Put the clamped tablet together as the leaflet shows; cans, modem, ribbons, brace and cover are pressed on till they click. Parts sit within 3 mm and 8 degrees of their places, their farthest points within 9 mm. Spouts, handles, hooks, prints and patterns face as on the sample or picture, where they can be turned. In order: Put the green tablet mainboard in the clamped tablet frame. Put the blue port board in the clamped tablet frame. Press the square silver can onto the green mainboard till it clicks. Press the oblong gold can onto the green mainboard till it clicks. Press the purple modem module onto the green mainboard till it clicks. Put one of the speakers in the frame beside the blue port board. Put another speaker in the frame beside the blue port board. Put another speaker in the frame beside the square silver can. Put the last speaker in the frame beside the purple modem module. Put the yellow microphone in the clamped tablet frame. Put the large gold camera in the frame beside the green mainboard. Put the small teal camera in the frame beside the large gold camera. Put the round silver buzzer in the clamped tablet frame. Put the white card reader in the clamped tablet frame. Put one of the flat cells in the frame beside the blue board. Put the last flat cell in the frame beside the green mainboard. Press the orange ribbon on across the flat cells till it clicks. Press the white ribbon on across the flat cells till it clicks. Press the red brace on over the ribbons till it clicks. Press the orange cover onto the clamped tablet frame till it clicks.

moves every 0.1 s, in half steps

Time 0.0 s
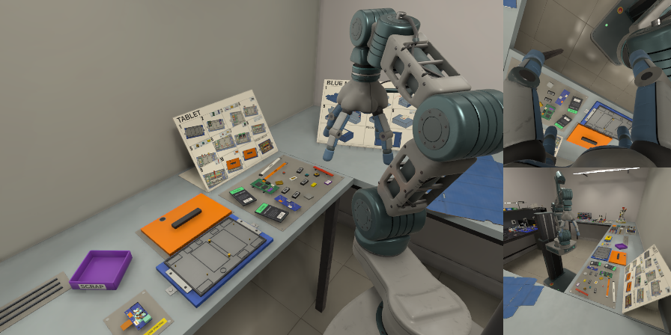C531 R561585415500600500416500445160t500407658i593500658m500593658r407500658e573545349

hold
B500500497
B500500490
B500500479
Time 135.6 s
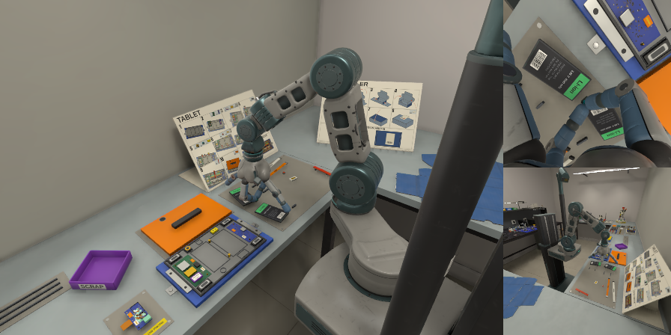C531 R495652449500600500423500564160t500374636i509500643m500625637r490500643e545543420

R416500421500502500500
R416500421
R416500421498502502500
R418498419498502502500
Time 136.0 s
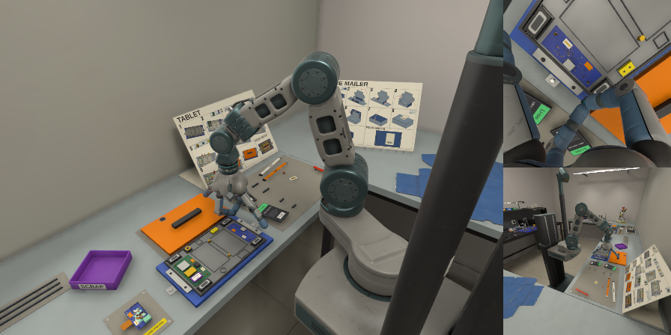C531 R479652434500600501424500565160t500374636i509500643m500625637r490500643e532544414

R420500422500502500500
R421502424500502500500
R428504431500502502500
R442508446500502502500
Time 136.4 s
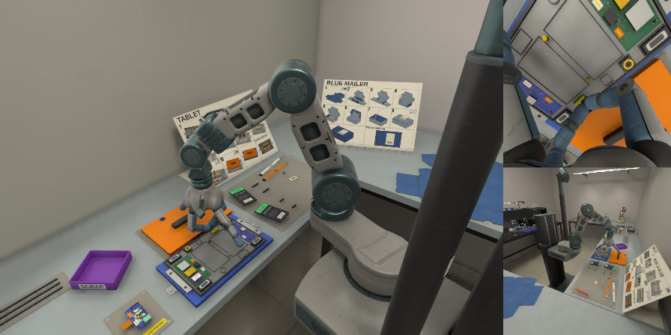C531 R461652416501600500425500567160t500374636i509500643m500625637r490500643e519546408

R456512458500502502500
R476514476
R491514492
R500510500
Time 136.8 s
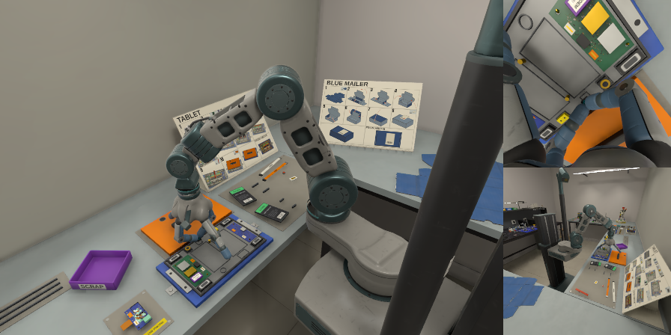C531 R454655410500600500426500567160t500374636i509500643m500625637r490500643e513548405

R500504500500500500500
R500500500
hold
hold
R500504500i494500496r505500496
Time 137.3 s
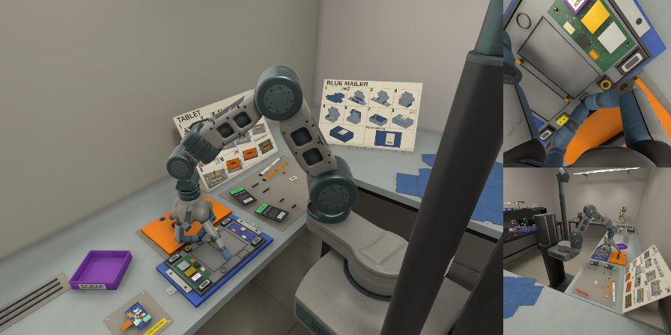C531 R454655410500600500426500567160t500374636i509500643m500625637r490500643e513548405

R500508500
R500508500
R502506500
R502504500
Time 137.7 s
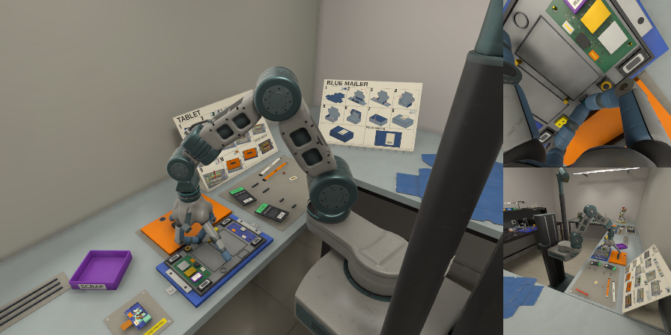C531 R454657410500600500426500567160t500374636i509500643m500625637r490500643e512548405

hold
hold
Ri502500500r498500500
Ri501500500r499500500
hold
Ri503500502r497500502
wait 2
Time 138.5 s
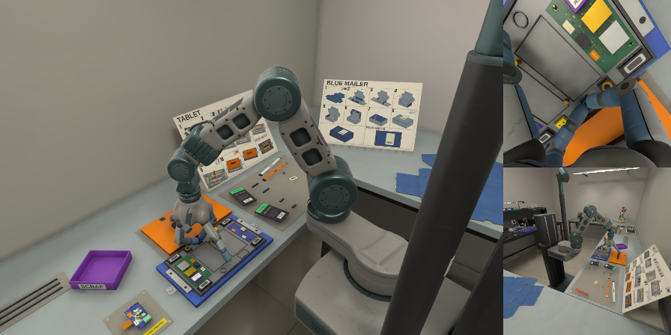C531 R455657410500600500426500567160t500374636i512500644m500625637r487500645e512548405

Ri503500502r497500502
hold
Ri503500502r497500502
Ri503500502r497500502
hold
Ri503500502r497500502
R500498500i507500503r493500503
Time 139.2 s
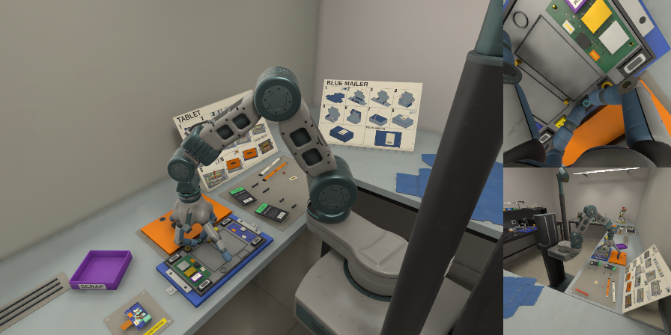C531 R455657410500600500426500567160t500374636i517500648m500625637r482500648e512548405

R500490500i507500503r493500503
R502482502500502500500i507500503r493500503
R512472514i507500503r493500503
R523468530500504500500i507500503r493500503
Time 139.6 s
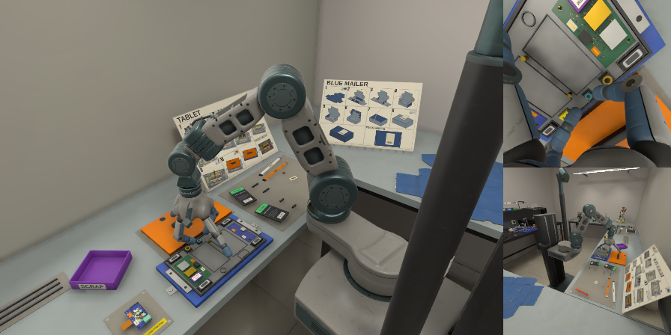C531 R456653412500600500427500568160t500374636i526500652m500625637r473500652e515547406

R540476553500508500500i507500503r492500503
R551486571500510500500i508500503r492500502e551492535
R559492581500512500500i508500502r492500502
R563496586500512500500i508500502r492500502
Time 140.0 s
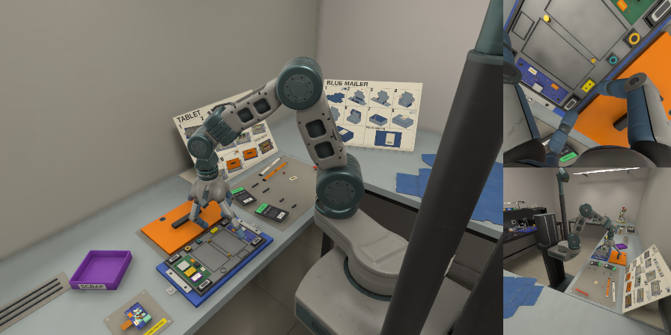C531 R467650427500600500432500574160t500374636i535500655m500625637r464500655e525545412

R563500584500512500500i508500502r492500502
R563500586500512498500i508500502r492500502
R565500586500512498500i508500502r492500501
R565500586500512500500i508500501r492500501
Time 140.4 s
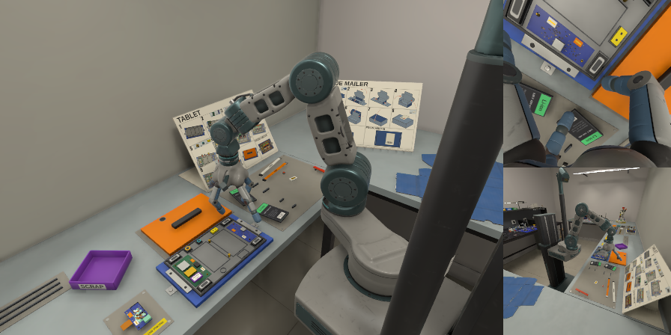C531 R481650445500600500439500579160t500374636i544500657m500625637r455500657e534544418

R563500586500512500500i507500501r492500501
R563500586500512500500i506500500r495500501
R563500584500512500500
R563500586500512500500
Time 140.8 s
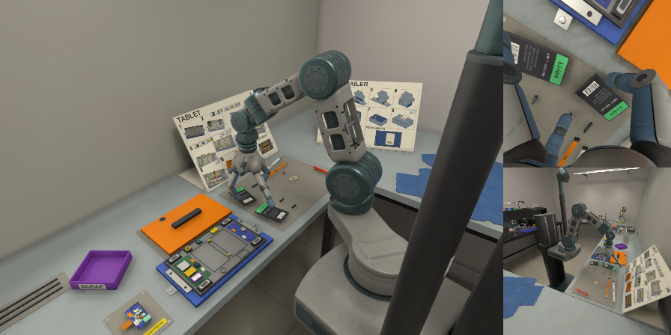C531 R494650463499600499446500584160t500374636i551500658m500625637r449500658e541545425

R563500586500512498500
R563500586502512498500
R563500584502512500500
R563500584502512500500
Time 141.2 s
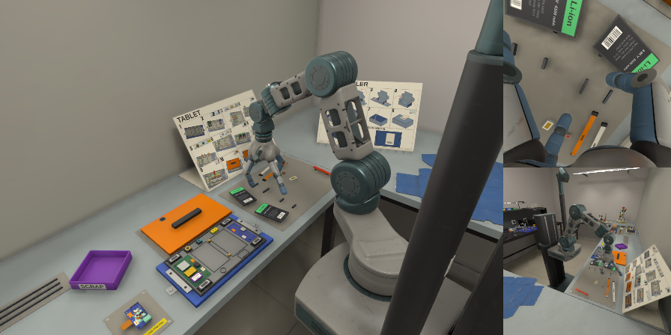C531 R508650481500600500453500588160t500374636i551500657m500625637r449500658e546546432

R563500586500512500500
R561500585500512500500
R559504581502512500500
R555510572502512498500
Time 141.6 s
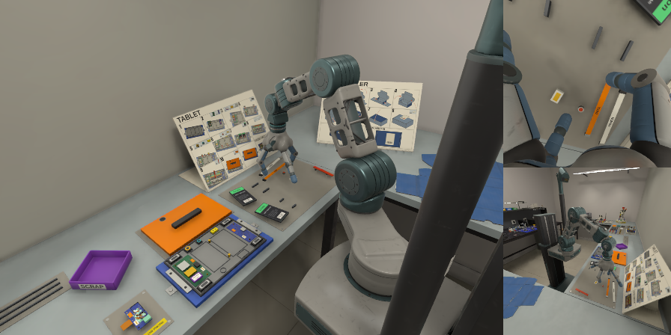C531 R519650496500600499460500592160t500374636i551500657m500625637r449500658e550550442

R543516556500512498500
R532522542500510500500
R516522523502508500500
R507518509502506500500
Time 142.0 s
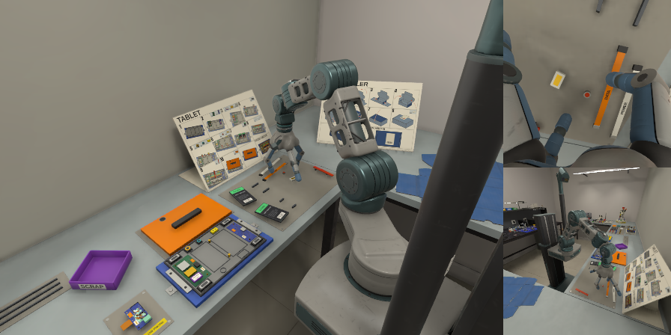C531 R526655506500600500468500595160t500374636i551500657m500625637r449500658e552554448

hold
hold
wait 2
Ri497500501r503500501
hold
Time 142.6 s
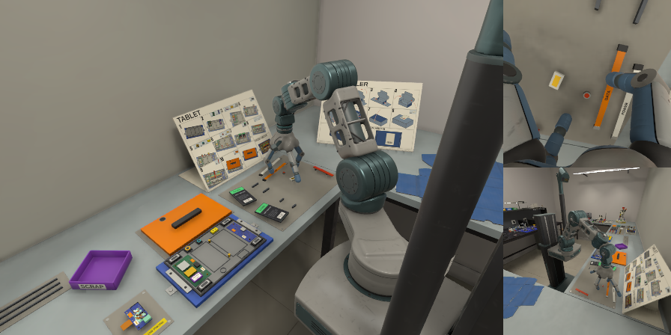C531 R526655506500600500468500595160t500374636i551500658m500625637r449500658e552554449

Ri492500499r508500499
Ri492500499r508500499
Ri492500499r508500499
Ri492500498r508500498
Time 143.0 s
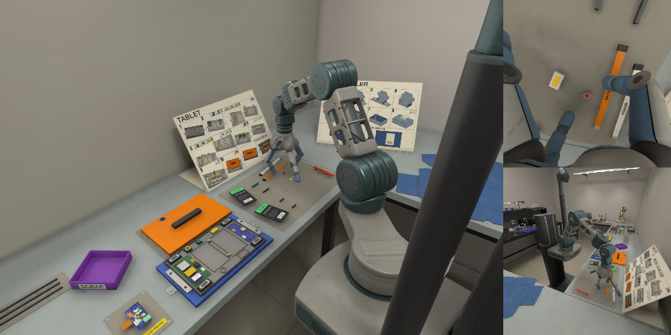C531 R526655506500600500468500595160t500374636i542500657m500625637r458500657e552554449

Ri492500498r508500498
Ri492500498r508500498
Ri492500498r508500498
Ri492500498r508500498
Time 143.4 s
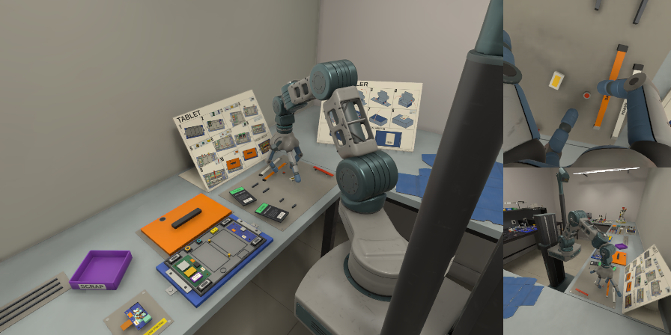C531 R526655506500600500468500595160t500374636i533500655m500625637r467500655e552554449

Ri492500497r508500497
Ri492500497r508500497
R500502500
R500514500i494500497r506500497e503508507
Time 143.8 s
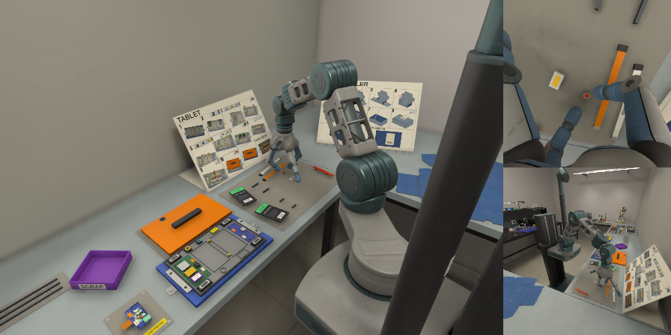C531 R526655506500600500468500595160t500374636i524500652m500625637r476500652e552554449

R500526500i494500497r506500497e502512511
R500526500i494500497r506500497
R500520500i494500497r506500497
R498510500i494500497r506500497
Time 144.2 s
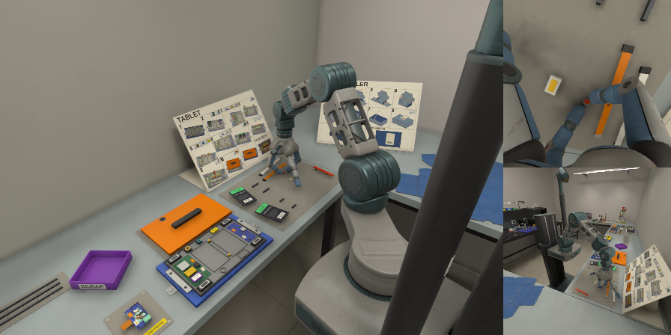C531 R526660506500600500468500595160t500374636i517500648m500625637r483500649e552557451

Ri494500497r506500497
Ri494500497r506500497
Ri495500497r505500497
Ri491500493r509500493
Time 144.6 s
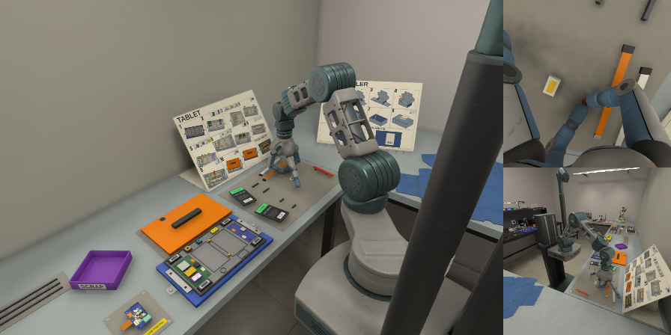C531 R526661506500600500468500595160t500374636i511500646m500625637r489500646e552557451

Ri491500493r509500493
Ri491500493r509500493
hold
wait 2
R500490500
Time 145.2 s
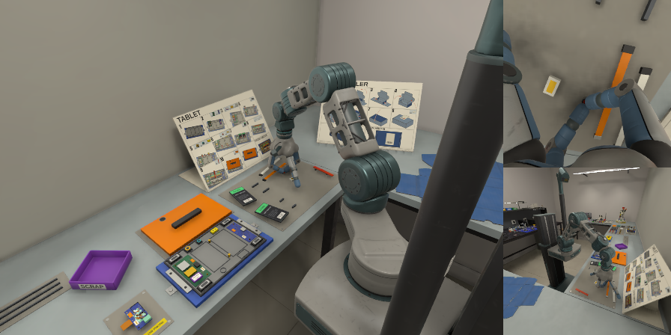C531 R526661506500600500468500595160t500374636i509500644m500625637r491500644e552557451

R498478498
R489466490500498500500
R478460476500496500500
R459468455500494500500
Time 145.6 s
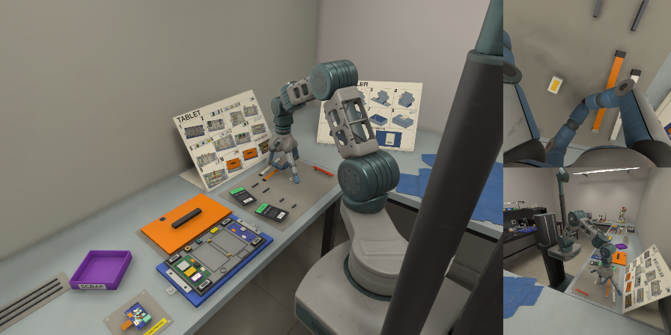C531 R524654504500600500467500594160t500374636i509500644m500625637r491500644e552554447

R444480434500490500500
R443492415500488500500
R449498404500488500500
R456498399498490500500
